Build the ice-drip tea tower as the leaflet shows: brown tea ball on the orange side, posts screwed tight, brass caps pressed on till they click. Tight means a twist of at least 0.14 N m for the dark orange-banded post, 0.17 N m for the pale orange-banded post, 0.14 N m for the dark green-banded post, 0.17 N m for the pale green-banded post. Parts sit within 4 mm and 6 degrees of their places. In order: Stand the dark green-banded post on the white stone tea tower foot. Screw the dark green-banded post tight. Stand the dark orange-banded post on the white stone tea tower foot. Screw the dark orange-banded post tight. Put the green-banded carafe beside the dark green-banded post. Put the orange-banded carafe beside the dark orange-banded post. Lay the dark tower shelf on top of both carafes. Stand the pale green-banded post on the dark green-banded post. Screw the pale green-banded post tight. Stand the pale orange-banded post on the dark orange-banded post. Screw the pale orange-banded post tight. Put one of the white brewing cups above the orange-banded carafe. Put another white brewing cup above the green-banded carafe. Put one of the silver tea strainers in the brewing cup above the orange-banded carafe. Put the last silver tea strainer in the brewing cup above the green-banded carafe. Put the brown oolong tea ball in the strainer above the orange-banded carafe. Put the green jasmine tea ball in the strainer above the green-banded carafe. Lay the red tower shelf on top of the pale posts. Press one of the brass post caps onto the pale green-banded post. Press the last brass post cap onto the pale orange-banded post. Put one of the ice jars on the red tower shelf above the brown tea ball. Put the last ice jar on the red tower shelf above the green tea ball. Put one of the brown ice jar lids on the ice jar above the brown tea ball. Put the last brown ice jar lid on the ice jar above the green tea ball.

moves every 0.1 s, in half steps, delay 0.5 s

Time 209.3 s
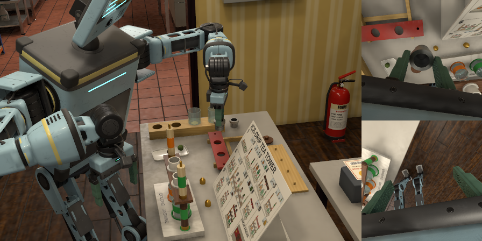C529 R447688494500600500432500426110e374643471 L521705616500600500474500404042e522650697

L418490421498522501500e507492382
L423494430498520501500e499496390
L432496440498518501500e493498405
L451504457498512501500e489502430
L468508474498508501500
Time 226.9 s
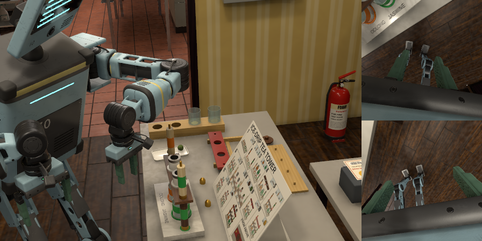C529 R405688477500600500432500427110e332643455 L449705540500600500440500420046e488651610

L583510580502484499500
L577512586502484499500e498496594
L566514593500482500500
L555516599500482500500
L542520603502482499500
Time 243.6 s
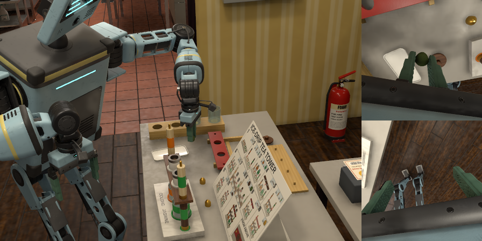C529 R419688501500600500432500427110e346643479 L498732634500600500463500407023e491655711

L493456394500510500500e523480396
L487458394498510501500e514482396
L479462396498508501500
L474460393498508499500
L464466396499510498500
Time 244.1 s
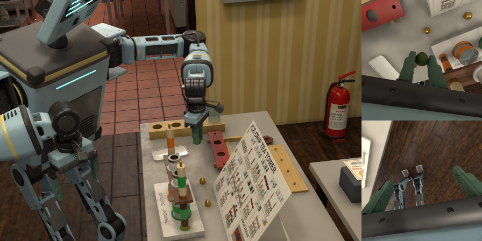C529 R419688501500600500432500427110e346643479 L502717603500600500453500412023e505653680

L459468399499510498500
L457474406500508500500
L459482420500508500500
L469494442
L480502464498504501500
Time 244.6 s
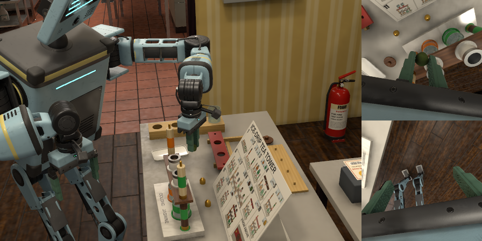C529 R419688501500600500432500427110e346643479 L495706574500600500445500416023e506649651

L489504484
hold
hold
hold
L499522498
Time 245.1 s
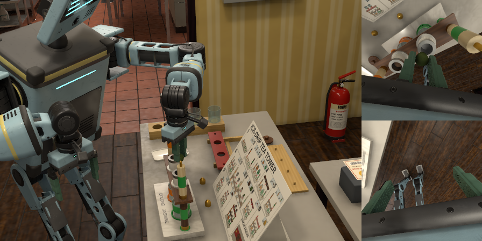C529 R419688501500600500432500427110e346643479 L486702554500600500440500420023e501648631

L499540496502500499500
L498542499
L500532500
L501528502
L500522500
L500512500
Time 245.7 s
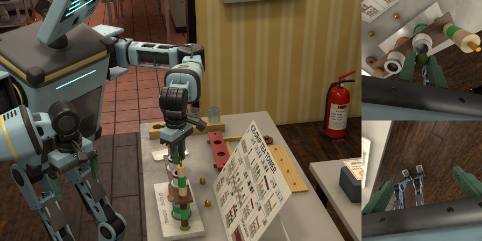C529 R419688501500600500432500427110e346643479 L485706554500600500440500420023e500650630

hold
hold
L500500500500500500510
hold
hold
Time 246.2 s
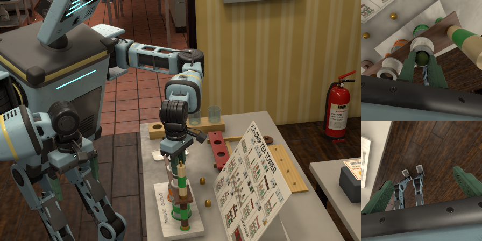C529 R419688501500600500432500427110e346643479 L485714554500600500440500420023e500654630

hold
hold
hold
L500482500
L504462505498498501500e504474507
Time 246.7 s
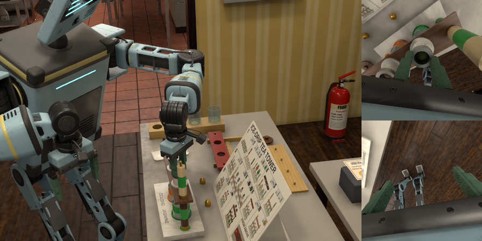C529 R419688501500600500432500427110e346643479 L485714554500600500440500420033e500654630

L511448524498494501500
L520446548500490500540
L529464573501486502540
L536488592501480502539
L540506599500478500500
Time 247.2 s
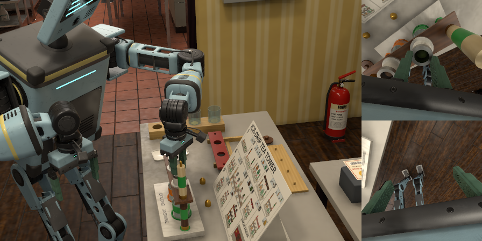C529 R419688501500600500432500427110e346643479 L485710554500600500440500420033e500651631

L540518599502480499500
L538526599502480501500
L538530597501480502500
L537534595500480500500e492508598
L537536595502480499500e487506593
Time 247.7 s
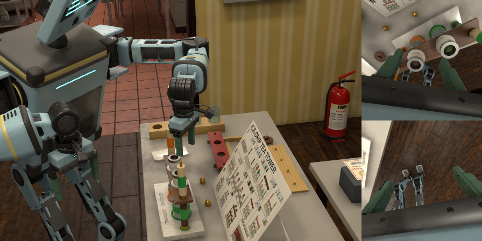C529 R419688501500600500432500427110e346643479 L494703574500600499453499412078e506648652

L537538595502480499500e481510588
L537542594502480499500e476512586
L537542594500480500500
L536544592500480500500
L534548592500482500500
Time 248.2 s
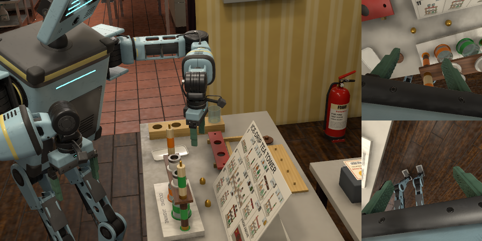C529 R419688501500600500432500427110e346643479 L505711601500600499471499404078e505651679

L536548590502482499500
L536550592502480499500
L535550586500482500500
L531550579500484500500
L525546566500486500500
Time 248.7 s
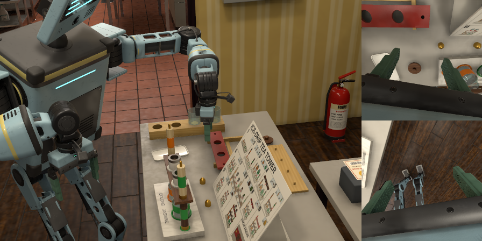C529 R419688501500600500432500427110e346643479 L515723627500600499489499401078e497654701

L517538545500490500500
L510528526
L505514511
hold
hold
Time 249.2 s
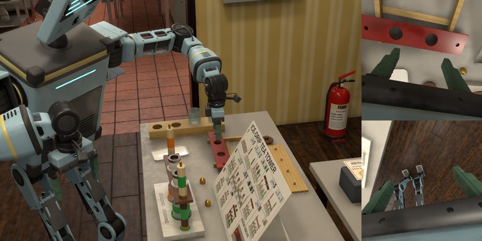C529 R419688501500600500432500427110e346643479 L524737649499600500506500400078e489655713

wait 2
L499522496500498500500
L500544494501498498500
L500560494
L499566496e516516475
L500558500
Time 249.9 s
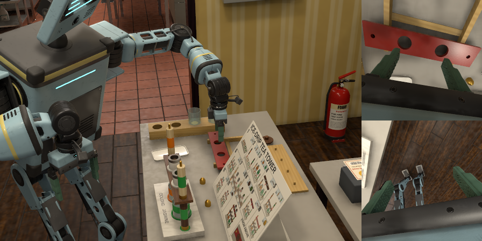C529 R419688501500600500432500427110e346643479 L525741652499600500508500400078e488656714

L502538499
L498520501
hold
hold
L501500502500500500475
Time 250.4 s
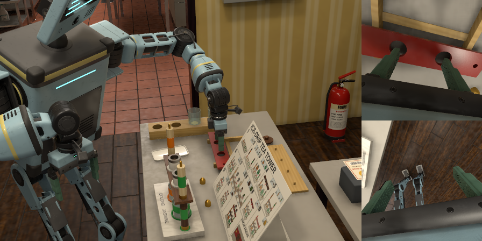C529 R419688501500600500432500427110e346643479 L525753651500600500509500400078e491660710

hold
hold
hold
hold
L500500500500500500492
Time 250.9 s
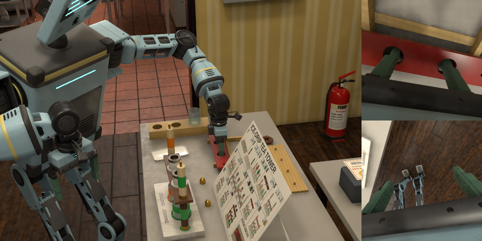C529 R419688501500600500432500427110e346643479 L525759651500600500509500400072e492661708

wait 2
L499480498500500500504
L499454498
L498426494
L494406487498498501500
L486398466
L478400444
L473408427501498502500
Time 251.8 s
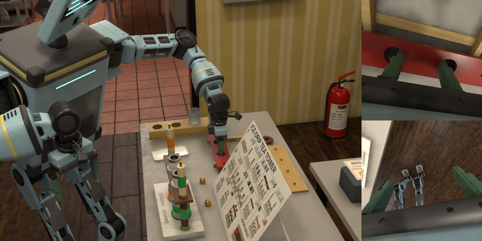C529 R419688501500600500432500427110e346643479 L525756651500600500509500400058e491660709

L470412417e530482458
L467420412501498502500
L464426408
L461430405500498500500
L461434405
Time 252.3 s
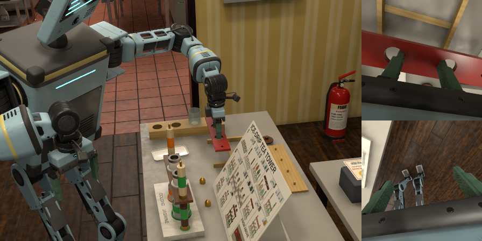C529 R419688501500600500432500427110e346643479 L521730642501600499510499400058e491654710

L462434403498498501500
L462440403e526472409
L461442399500498500500e522468400
L461444399500496500500e515470398
L458446395e507472394
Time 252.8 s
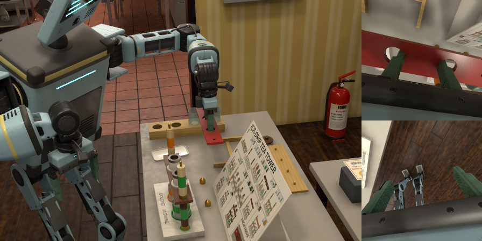C529 R419688501500600500432500427110e346643479 L513710620500600500512500401058e499651697

L459450397e499472394
L460456403498498501500
L465466412
L474484437
L484496459
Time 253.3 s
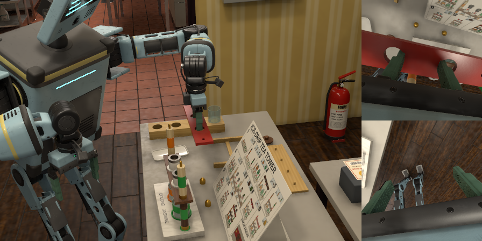C529 R419688501500600500432500427110e347643479 L500692590500600500514500401058e506642665

L492500479
hold
L500500500500498500500
hold
hold
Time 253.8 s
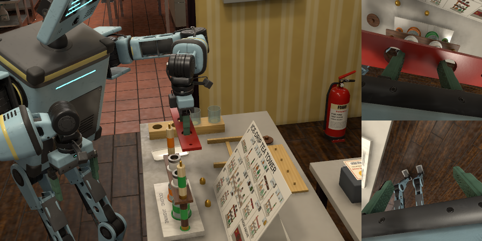C529 R419688501500600500432500427110e346643479 L491683568500600500515500401058e504638643

L487506499
L472514497
L468524497
L470530496
L481528497500500500500
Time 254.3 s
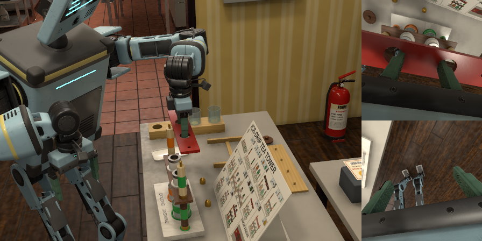C529 R419688501500600500432500427110e346643479 L490683566500600500516500401058e503638642

L494522500
L500518500
L500516500
L500508500
hold
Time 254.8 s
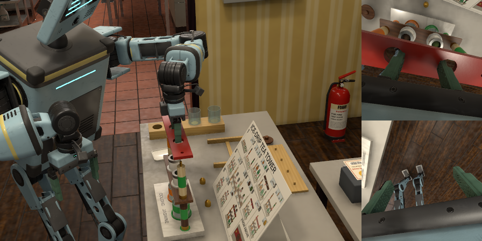C529 R419688501500600500432500427110e346643479 L483689565500600500516500401058e503641640

hold
L500502500
L500506500
L500510500
L500510500
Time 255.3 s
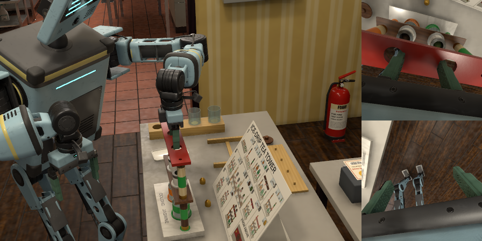C529 R419688501500600500432500427110e346643479 L483693565500600500516500401058e503642641

L500510500
L500510500
L500508500
hold
L500502500
hold
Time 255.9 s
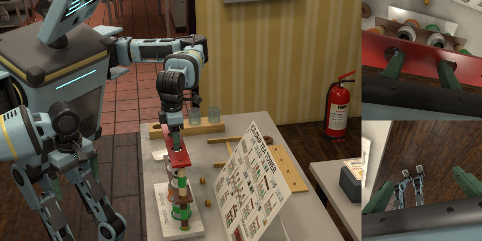C529 R419688501500600500432500427110e346643479 L483695565500600500516500401058e503644641

hold
L500502500498500499514
hold
hold
L500500500500500500500
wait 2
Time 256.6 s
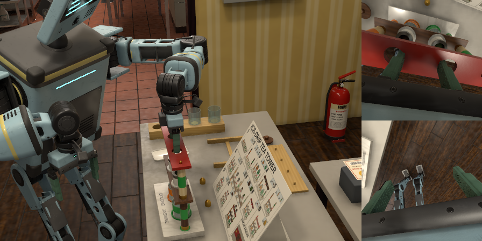C529 R419688501500600500432500427110e346643479 L483696565500600500516500401058e503644640

L500480500
L502456499
L504430505500502500500e498460507
L508416514500508500500e498454515
L521426538500522500500e505466538
L535452559501536502500e511484559
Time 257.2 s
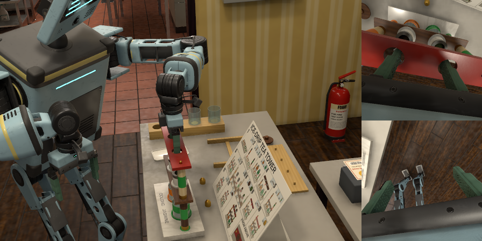C529 R419688501500600500432500427110e346643479 L483695565500600500516500401072e503643640

L543490571501542502500
L543518573500544500472
L539544572500544500500
L537558566500540500500
L536570562502538499500
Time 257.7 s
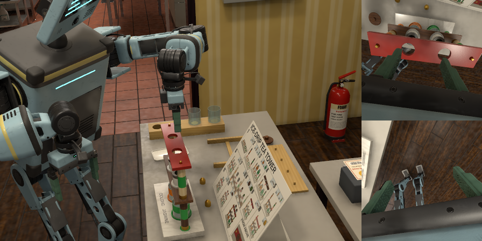C529 R419688501500600500432500427110e346643479 L488677573500600500500500400072e504635648

L533578557502534499500
L529588552500530500500
L525596545500526500500e493534548
L518604534500522500500
L513608525500516500500
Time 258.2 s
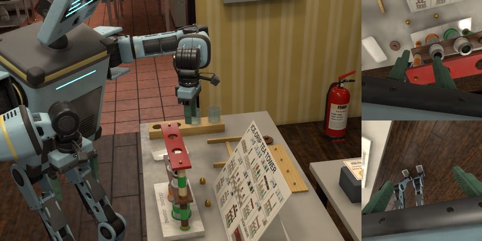C529 R419688501500600500432500427110e346643479 L499689592500600500461500408044e506644669

L506614515500508500500
L502616506
L501608502
L500596500
L500570500e498524486
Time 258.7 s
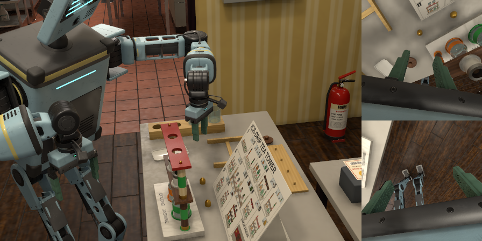C529 R419688501500600500432500427110e346643479 L505716603499600500441499419044e504655681

L498544501
L500520500499500498500
hold
hold
hold
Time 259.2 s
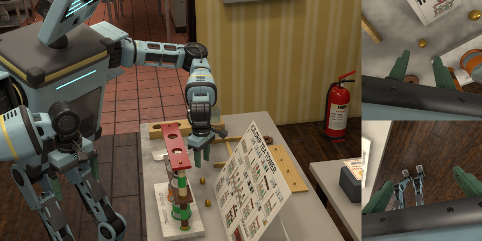C529 R419688501500600500432500427110e346643479 L505744603499600500440499420044e503666678

L499518498
L499540496
L499554498
L499556498
L498548501
L500534500
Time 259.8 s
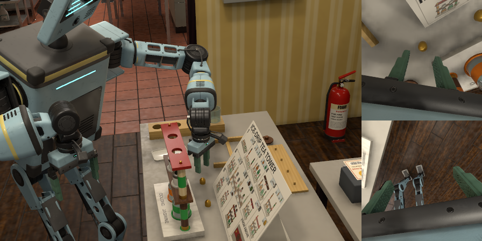C529 R419688501500600500432500427110e346643479 L505747603500600499440500420044e503667677

L500518500
L500506500
hold
L500500500502500499470
hold
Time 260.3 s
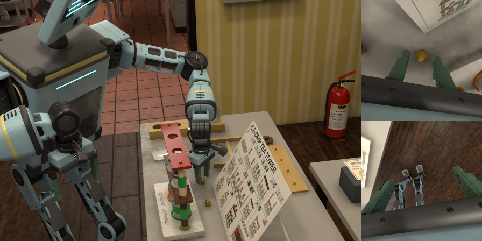C529 R419688501500600500432500427110e346643479 L505760603500600500440500420044e502674674

hold
hold
hold
hold
hold
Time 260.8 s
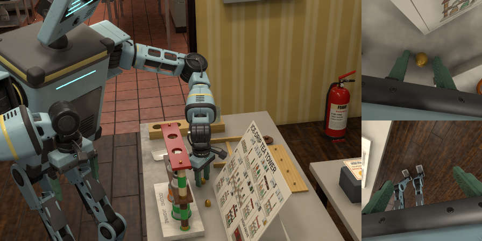C529 R419688501500600500432500427110e346643479 L505762603500600500440500420032e502674673

L500500500500500500490
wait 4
L500482500498500501500
L500458500
L500432500
L500414500
L502398499
L499388498e506448515
L499384498e506446513
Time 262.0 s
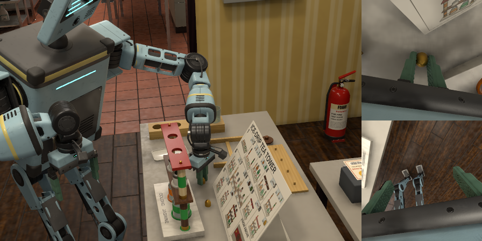C529 R419688501500600500432500427110e346643479 L505761603500600500440500420021e502674674

L499386498501500502500e505450509
L497390488501498502500
L494392473500494500500
L490404451500488500500
L485418432501484502500
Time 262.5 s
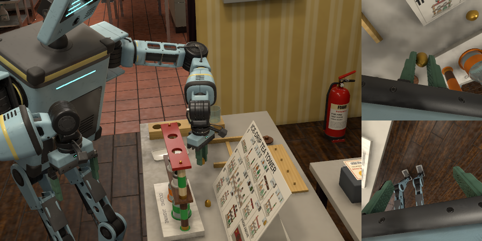C529 R419688501500600500432500427110e346643479 L505732603500600499440500420021e504660680

L480430416501482502500
L478438408500480500500e503466408
L476446407499480498500e496466405
L475452405499480498500e489472403
L476458401500478500500e482476401
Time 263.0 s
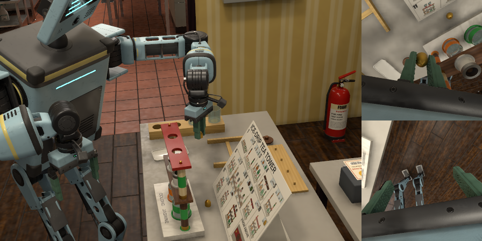C529 R419688501500600500432500427110e346643479 L503704595500600499445499416021e506649671

L476464401500478500500e475476403
L476468401498478501500
L476472401498478499500
L478482408499480498500
L482488420499482498500
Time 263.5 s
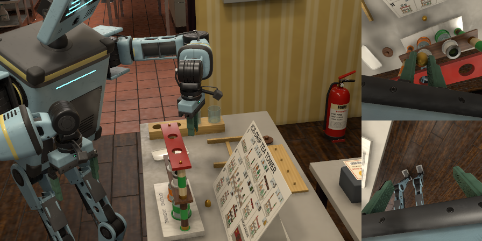C529 R419688501500600500432500427110e346643479 L497688570500600500462500407021e504641644

L486500442498486499500
L492508463498492499500
L498508484
L501502496500500500500
hold
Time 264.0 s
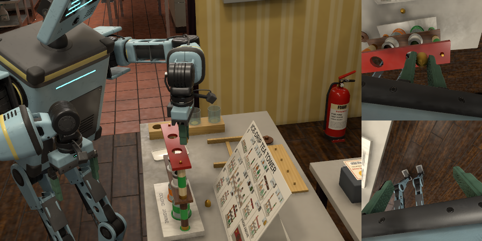C529 R419688501500600500432500427110e346643479 L490680543499600500482500402021e493637618

hold
L498522499
L497540497
L498540499
L499530498
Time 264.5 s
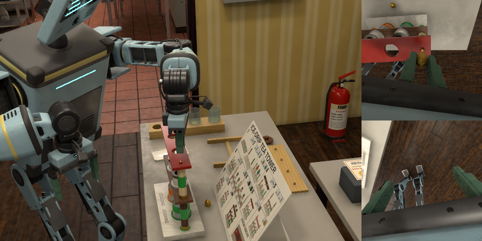C529 R419688501500600500432500427110e346643479 L488681536500600499487499401021e490637614

L500526500
L500522500
L500520500
L500518500
hold
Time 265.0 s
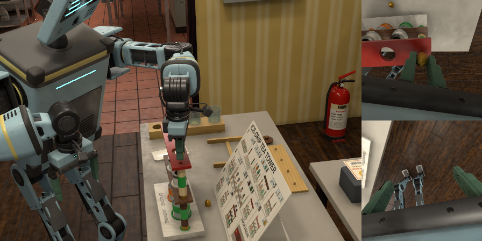C529 R419688501500600500432500427110e346643479 L488689536500600499487499401021e490641614

hold
hold
hold
L500508500
L502502499
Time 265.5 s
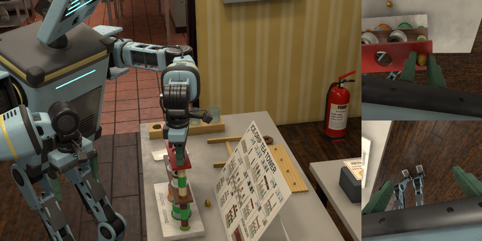C529 R419688501500600500432500427110e346643479 L487692536500600499487499401021e491643614

hold
L500500500
hold
hold
hold
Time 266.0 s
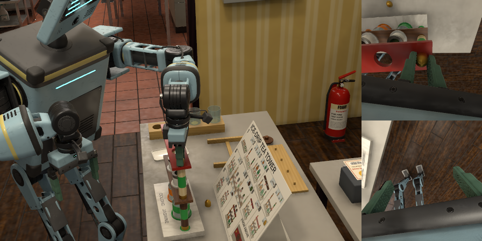C529 R419688501500600500432500427110e346643479 L487692536500600499487499401021e491643614

L500498500
hold
hold
L502496499
hold
hold
L500500500
hold
hold
hold
L500500500500500500513
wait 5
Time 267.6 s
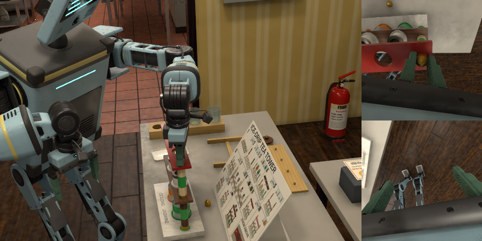C529 R419688501500600500432500427110e346643479 L487692536500600499487499401021e491643614

L500478500502500499500
L500454500
L500450500
L500462500
L500478500
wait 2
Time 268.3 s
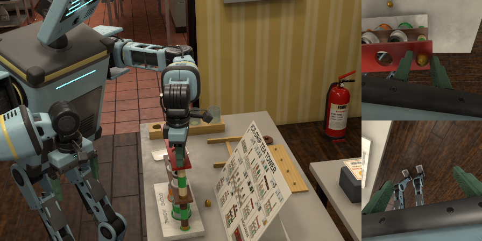C529 R419688501500600500432500427110e346643479 L488691536500600500487500401034e490642613

B501501500
B506505500
B515513501
B522519502
B524521502
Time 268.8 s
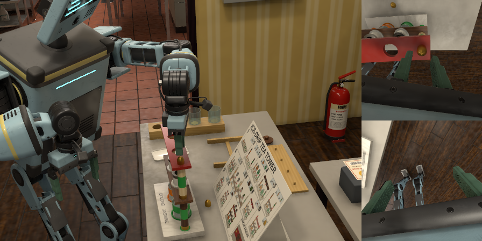C529 R419688501500600500432500427110e346643479 L488682536500600500487500401034e489637613

B519517501
B510509500
hold
hold
hold
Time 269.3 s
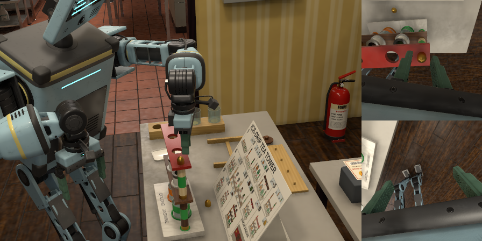C529 R429688502500600500432500427110e358643479 L497682537500600500488500401034e500637614

hold
hold
hold
hold
hold
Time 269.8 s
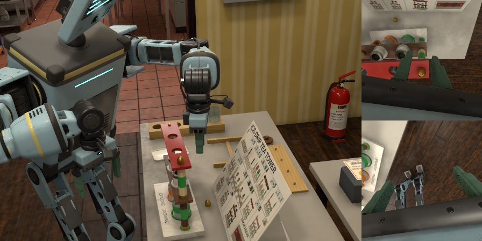C529 R434688502500600500432500427110e361643480 L501682537500600500488500401034e504637614

hold
L503510510501492502510
L503522520499484504500
L505538534500476506500
L508548545500468508500
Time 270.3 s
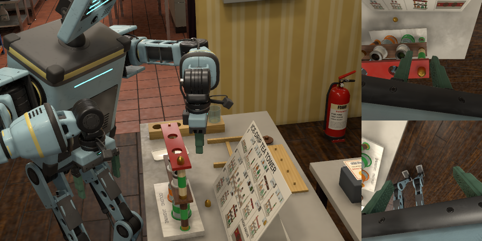C529 R434688502500600500432500427110e361643480 L502682537500600500488500401034e504637615

L510558551498460509500
L509562556498458509500
L510566557499458511500
L509566556497456511500
L509568556496456509500
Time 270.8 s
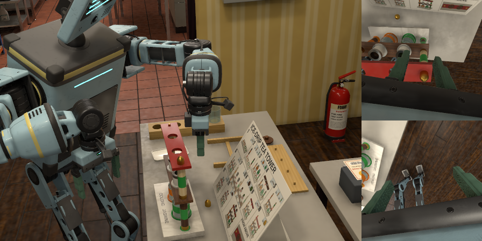C529 R434688502500600500432500427110e361643480 L503688543497600500502500400044e509642622

L511566553496460509500
L509562547496464507500
L507556540495468505500
L506544528497478503500
L504532515499488502500
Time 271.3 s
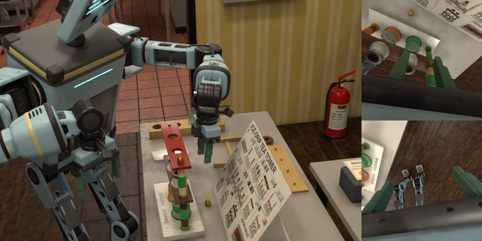C529 R434688502500600500432500427110e361643480 L506706558488599494542500409044e517654641

L502516506
L501506502
hold
hold
L499518502
